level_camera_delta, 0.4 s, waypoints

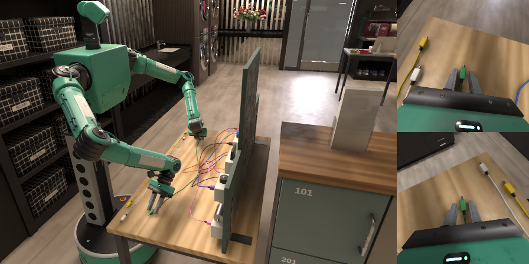R -205 811 877, -37 77 -52, -82 -1 57, 28. L 3 812 1544, 13 76 64, 98 -1 -20, 28. Base. Camera 1649, 0 45 89, 100 1 0

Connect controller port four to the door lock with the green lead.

R500500500500500500473 L500500500500500500473 B500500500
